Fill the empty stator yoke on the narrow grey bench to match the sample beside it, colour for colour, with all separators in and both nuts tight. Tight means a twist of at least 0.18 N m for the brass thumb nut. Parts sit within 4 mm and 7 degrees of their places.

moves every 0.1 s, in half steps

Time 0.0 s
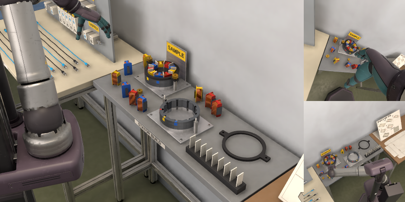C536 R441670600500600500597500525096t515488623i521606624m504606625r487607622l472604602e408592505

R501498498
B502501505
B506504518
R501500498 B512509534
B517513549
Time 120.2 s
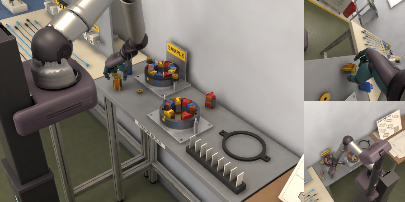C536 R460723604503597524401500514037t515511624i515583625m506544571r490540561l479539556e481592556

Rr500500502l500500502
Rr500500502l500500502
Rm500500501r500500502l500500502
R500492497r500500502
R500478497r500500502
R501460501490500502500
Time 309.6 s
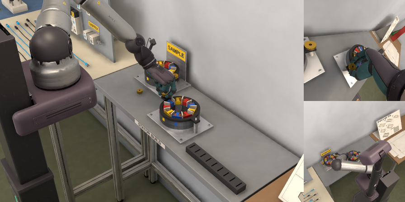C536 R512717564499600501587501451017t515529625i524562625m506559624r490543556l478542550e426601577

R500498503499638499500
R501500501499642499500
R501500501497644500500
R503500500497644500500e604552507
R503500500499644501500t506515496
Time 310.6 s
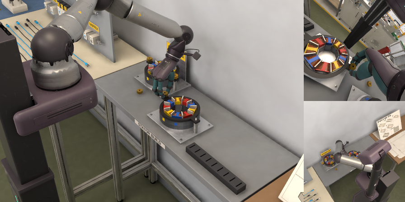C536 R512717565500600500419500441017t514530624i524562625m506561625r490543556l478542550e455622578

R503498494501548501500
hold
R501500493t506515495m500496498
hold
hold
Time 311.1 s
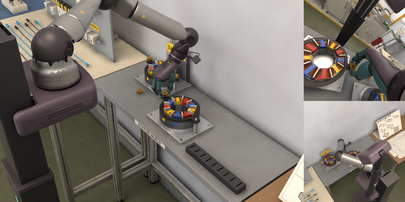C536 R512717565500600501411500454017t515530624i524562625m506561624r490543556l478542550e459621576

hold
Rt504511497i499494498m500498499
Rt501503500i500498500m500499500
Rt500499500i500501500m500501500
Rt500497500i500504500m500504500
Rt501495500i500507500m500507500
Rt501494500i500507500m500509501r500500503l500499501
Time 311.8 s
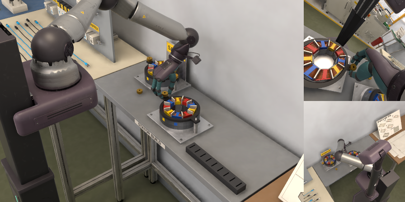C536 R512717564500600500411500454027t515525624i524568626m506566625r490543556l478542550e460621576

Rm500506501r500497506l501498505
Rt500499500i499502500r500498504l501497505
R499498499500496500500t500501500r500498506l501498506
R500496497500486500500r500499505
R500494497500468500500
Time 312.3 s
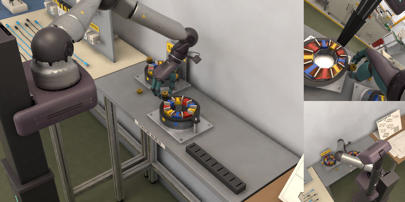C536 R512717564500600500414500450033t515523624i523571626m506570625r490540565l479539558e459621576

R500492497500436500500r500500502l500500502e451508515
R499488499500406500500e419506521
R499488499499382499500
R500486497499366499500
R500490497499358499500
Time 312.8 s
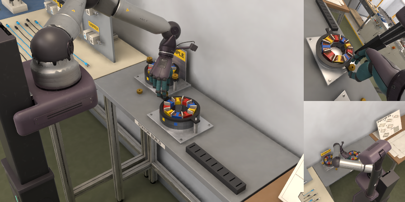C536 R512715564500600501473501404033t515523624i523571626m506570625r490540566l478539559e443621580

R500492497499356499500e367480504
R500496497499354499500e375472495
R500496497499354499500
R500496497499356499500
R500496497499360499500
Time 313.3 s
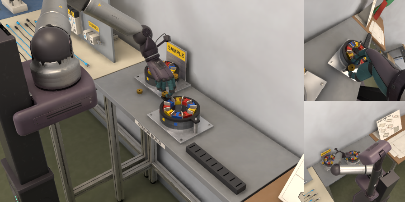C536 R512714564499600500572501430033t515523624i523571626m506570625r490540566l478539559e420612579

R498498496499362499500
R498498493500362497500
R498498496500362497500e690360432
R497494500503362497500e709390414
R495494506506362500500e695428406
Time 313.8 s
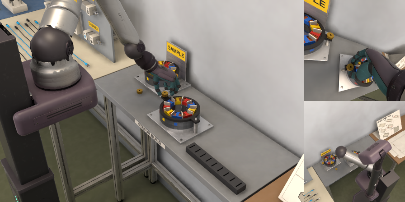C536 R513715563501600497597500524033t515523624i523571626m506570625r490540566l478539559e447585569

R493494507506364503500e675456404
R493496505506368503500e651478407
R494496500504370504500e626490414
R497496497503372503500
R498496496503370503500e578516449
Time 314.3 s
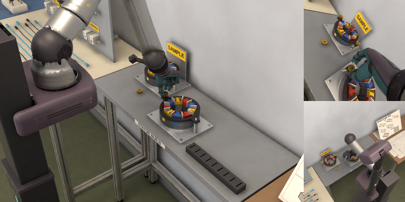C536 R512714565501600499534500594033t515523624i523571626m506570625r490540566l478539559e476580551

R498498493501368501500
R498500493500364503500
R498500493499360501500
R500498492497356503500
R500498492497356503500
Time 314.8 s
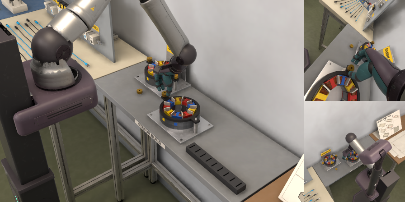C536 R512714565501600501437500577033t515523624i523571626m506570625r490540566l478539559e484587550

R501500493497356503500
R500502494499356501500
R501504496499356501500
R501506496497356500500
R503508497497364500500e446544557
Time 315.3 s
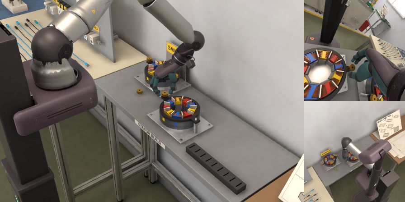C536 R512715564500600501402501482033t515523624i523571626m506570625r490540566l478539559e481598559

R501510499497378500500e424546566
R500508497499408501500e423546562
R500504497500438500500e432536549
R501502499500466500500
hold
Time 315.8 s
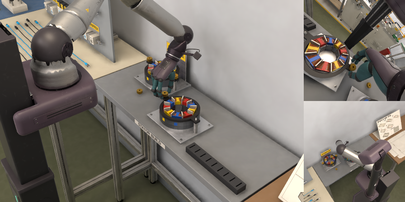C536 R512716564500600500426500433033t515523624i523571626m506570625r490540566l478539559e467606570

hold
hold
Rt500501500i500498500m500499500
R498498496t500505500i500494500m500495500
Rt500505500
Rt500505500i500494500m500495500
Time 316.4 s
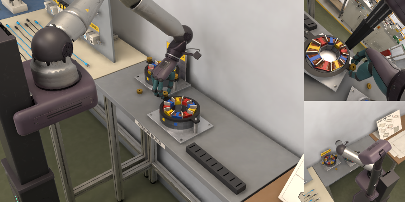C536 R512717564500600500427500432027t515526624i523567626m506568625r490540566l478539559e466606571

Rt500505500i500494500m500495500
Rt500499500i500494500m500495500
Rt500499500i500499500m500495500
Rt500505499i500497499m500499499
Rt501512497i499495498m500498498r500500498l501501499
Rt501516496i499493498m500496498r500500497l501501497
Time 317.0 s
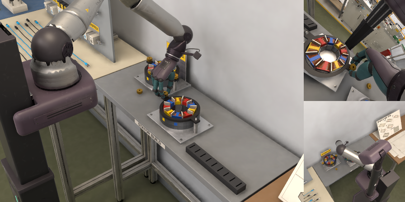C536 R512716564500600500427500432020t515527625i524562626m506562626r490540566l478539559e466606571

Rt501512497i499494498
R500498497500508500500m500495498r500500497l501500497
R500498497500522500500i499493498r500500497
R500500497500548500500l500500498
R500500497501580499500t502512497r500500497l500500498
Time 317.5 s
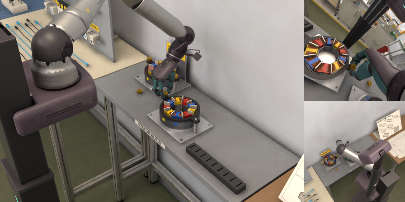C536 R512717564500600500419500441018t514529624i524562626m507562625r490540561l479540555e469606570

R498498496501608499500l500500498
R498498496501628499500t503513497i498493498m499495498r500501497l500501498
R499498499501638501500t503514496i498492498m499494498l500501498
R499498499501644501500t503515496r500501498
R499498499501646501500t503515496i498492497r500501499l500501499
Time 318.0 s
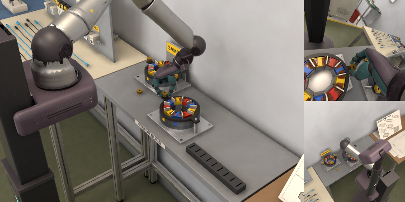C536 R512717564501600500401501517018t514529624i524561626m506562625r490541558l479541552e479602562

R501498499503646500500r500501499l500501499
R501498499501646499500
R501498499501646499500
R500498497500644500500r499501499
R500498497500644500500e471452493
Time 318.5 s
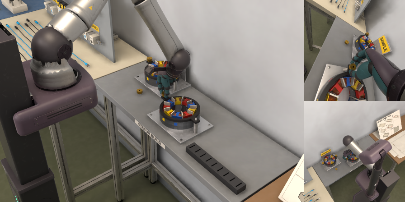C536 R512717565500600500480500598017t516529625i524562625m506561625r490542556l478542551e480590556

R500498497501642499500
R500498497501640499500e434474529
R500498497501638499500
R500498497499638499500e383498561
R501498496499638499500
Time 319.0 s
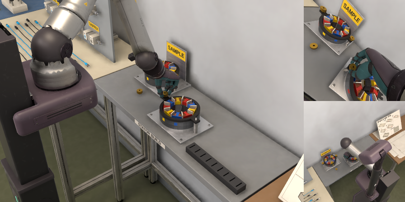C536 R512717564500600500575500566017t515529625i524562625m506561625r490542556l478542551e466584561

R501500493499642499500
R500500494500642497500
R498500496500642497500t500515496m501497499r500501500
R497498500501640499500e306644560
R497498506503638497500m501500500
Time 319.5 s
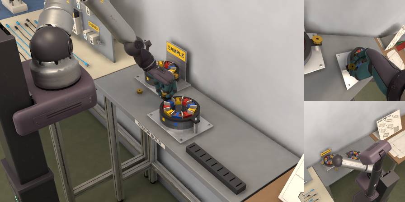C536 R512717563499600499597501478017t516529625i524562625m506558624r490543556l478542551e428599577

R500498506500638497500
R502498504497638497500
R501498501499642499500t504515496m499497499
R503498500499644499500
R504498498500644500500
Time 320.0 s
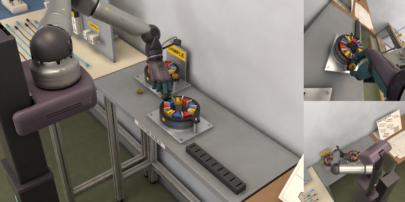C536 R511717564501600501519501402017t512530624i524562626m506561625r490543556l478542551e427620581

R505498497499644501500t506514496i499490497m500496498
R504498496499640501500
R504498496499634501500e622506478
R505498494501618501500
R504498493501590501500
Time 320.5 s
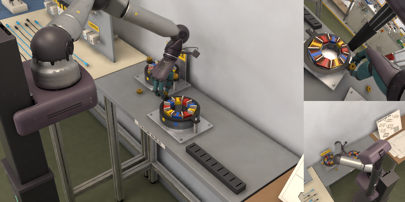C536 R511717565501600500433500426017t513530624i524562626m506561624r490543556l478542551e453622578

R504498493501560501500
R504498493500532500500
hold
Rt506515495m500497499
hold
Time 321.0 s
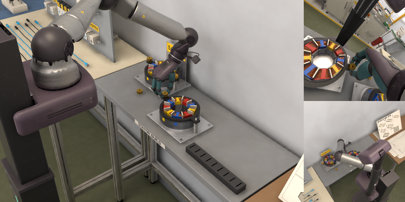C536 R511717565500600500411500454017t513530624i524562626m506561624r490543556l478542551e459621576

hold
Rt506514496i498491497
Rt503506499i499496499m500499500
Rt500499500i500501500m500501500
Rt500498500i500503500m500503500
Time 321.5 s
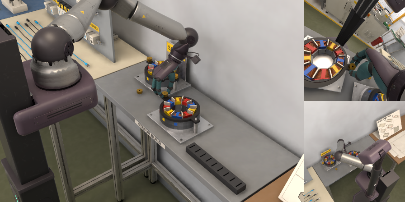C536 R511717565500600500411500454019t514528624i524562626m506561625r490543556l478542551e459621576

Rt500496500i500505500m500505500
Rt501494500i500508500m500508500r500499502l500499501
R501500496t502494500i500506500r500500504l501498505
Rt501498500m500504501r500499504l500499504
Rt501501500m500502501r500497505l500499503
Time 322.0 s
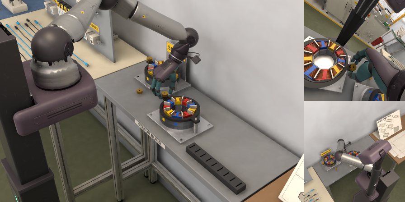C536 R512717564500600500411500454034t515521624i524571626m506569625r490542560l478540555e459621576

R500498497500490500500r500497504l500500502
R500496497500476500500r500499504
R500492497500448500500r500501503l501500502e461510513
R500490497500418500500i499500500r500500502
R499488499500390500500l500500502
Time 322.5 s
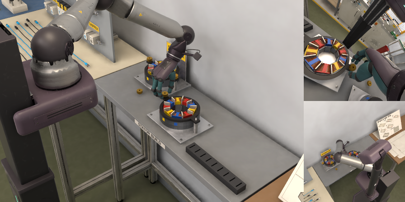C536 R512716564500600500426500433033t515523624i524571626m506570625r490540565l478540557e454621578

R500486497500370500500r500500501l500500502
R500488497500360500500e371488515
R500490497499356499500e366488509
R500494497499356499500
R499496499499354499500l501499500
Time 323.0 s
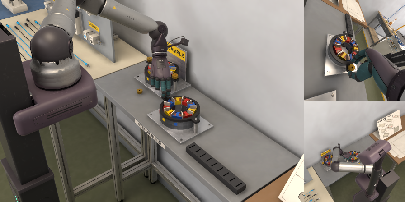C536 R512714564500600501517501402033t515523624i523571626m506570625r490540566l478540559e428618581

R499498499499356499500
R498498496499358499500
R500498494500360497500
R498498493500362497500
R498498496500362497500e667354440
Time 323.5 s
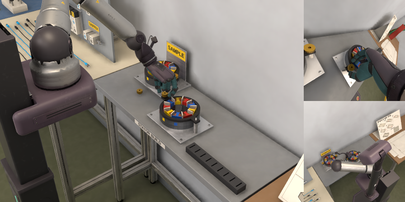C536 R512715564499600499594501466033t515523624i523571626m506570625r490540566l479539559e427598576

R499496499500362497500
R496494504504362498500
R493494507506364500500e682446405
R493494507506366503500e658470408
R495496503504368504500e633486415
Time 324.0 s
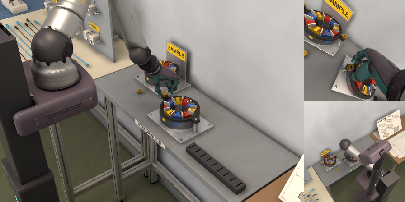C536 R512714564501600498579500562033t515523624i523571626m506570625r490540566l479539559e465580559

R496496499504370504500
R497496497503372503500e587510439
R497496495503370503500
R498498493500366503500e543536488
R500500492500362503500
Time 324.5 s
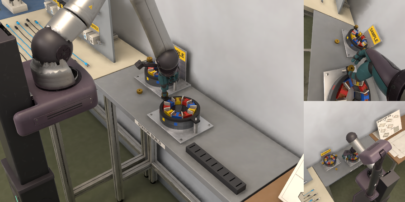C536 R512714565502600500503500600033t515523624i523571626m506570625r490540566l479539559e482582548

R500500492499358501500
R500500492499356501500
R501498493497354503500
R500500494496354502500
R501502496497356500500
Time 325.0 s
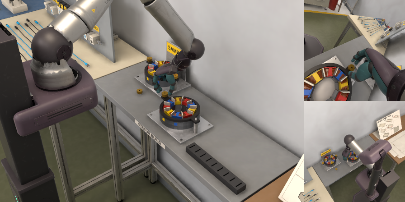C536 R512714564501600501409500542033t515523624i523571626m506570625r490540566l479539559e484594554

R501506496497356500500
R500508497499362501500
R500510497499370501500e433546563
R501508499499396501500e421546564
R501506499497424500500e430536550
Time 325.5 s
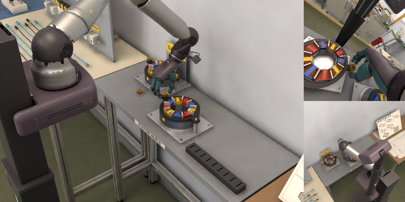C536 R512716564500600501415500448033t515523624i523571626m506570625r490540566l479539559e473603566

R501502499499456499500
hold
hold
hold
hold
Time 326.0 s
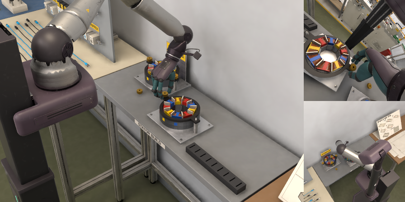C536 R512717564500600500426500432033t515523624i523571626m506570625r490540566l479539559e467605570

Rt500505500i500494500m500495500
hold
Rt500505500i500494500m500494500
Rt500504500i500494500m500494500
Rt500499500i500494500m500495500
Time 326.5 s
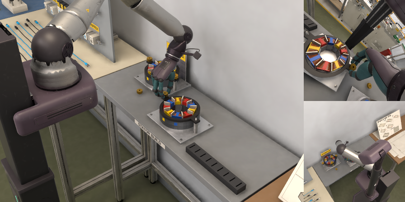C536 R512717564500600500426500432021t515528625i524563626m506563626r490540566l479539559e467605570

Ri500496500m500494500
Rt500506499i500498499m500498499
Rt501513497i499496498m500497498r500500497l500501498
Rt501517495i499494497m500495496l501500497
Rt501515496i499493498m500494497r500500497l501500497
R498498496500504500500i499491498m500492497r500500497l501500498
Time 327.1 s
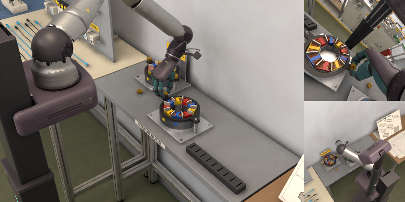C536 R512717564500600500426500432018t515530624i524562625m506562625r490540563l479539557e467605570

R498498496500514500500r500500497l500500498
R498498496500534500500r500500497l500500498
R500500497500566500500
R500500497501598501500t503515496i498493497m499493497r500501497l500501498
R499500499501622501500
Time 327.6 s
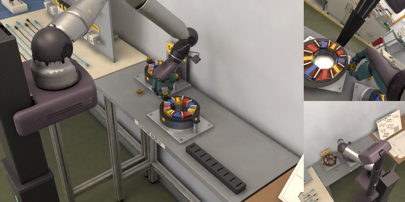C536 R512717564501600499408500461018t514529624i524561626m506561625r490540560l479539554e473605567

R499498499503636500500
R499498499501642499500r500501498l500501498
R499498499501644501500
R500498500501646501500
R501498499503646500500m500494498r499501499l500501499
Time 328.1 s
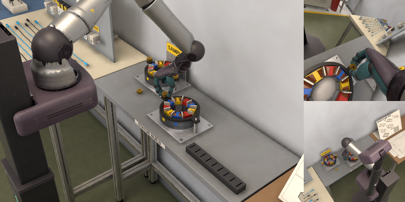C536 R512717564500600500413501550018t515529624i523562625m506561625r490541557l478541551e481598559

R501498499501646499500
R500498497501644499500
R500498497500644500500
R500498497500642500500e462460503
R500500497500640500500
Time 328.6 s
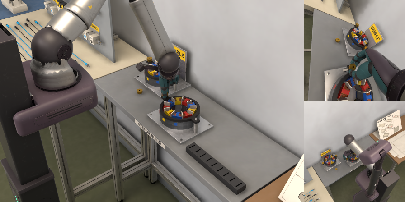C536 R512717565500600500514500599018t516529624i523562625m506560625r490542556l478542551e478586554

R500500497501638499500e420484544
R500498497500638497500
R500500497500638497500
R501500496499640499500e339526581
R500500494499642499500
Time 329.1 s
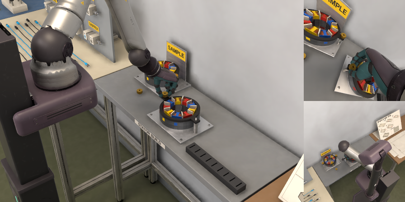C536 R512717564500600500592501538017t516529624i524562625m506560625r490542556l478542551e457585565

R498500496500642497500
R497500500500640497500t500515496i499492498m500497499r500501500
R497498506501638499500e330656549
R499498507501636499500
R500498506500638497500
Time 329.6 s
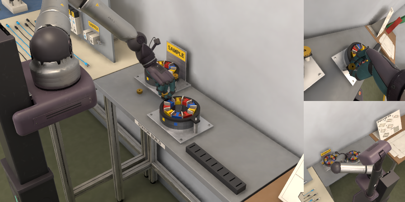C536 R512717563499600501585502447017t515529624i524562625m506559625r490543556l478542551e421609579

R502498504497640497500
R503498503496642499500t504516496
R504498501497644500500
R504500498499644501500
R504500498499642501500e635514487
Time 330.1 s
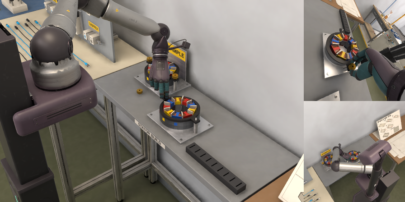C536 R511717564501600501485501401017t513530624i524562626m506560625r490543556l478542551e436622581

R504498498499636501500
R504498496500626500500
R504498496501600501500t506515496i498491497e584498479
R503498494501572501500
R503500494500540500500
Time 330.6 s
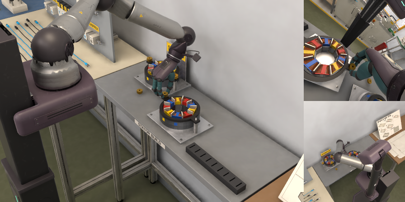C536 R511717565500600500415500447017t514529624i524562626m506560625r490543556l478542551e457622577

R503500494500518500500
hold
hold
Rt504513497i499493498m500497499
Rt502506499i499497499m500499499
Rt500499500i500501500m500501500
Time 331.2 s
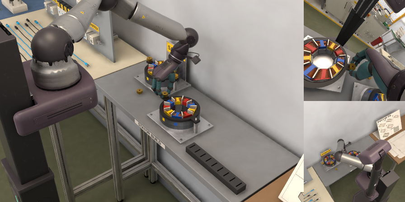C536 R511717565500600500411500454018t514528625i524562626m506560625r490543556l478542551e459622576

Rt500497500i500503500m500503500
Rt500496500i500505500m500505500
Rt501494500i500508500m500510500r500498503l500499503
Ri500506500m500508500r500497504
Rt501499500r500500505l501498506
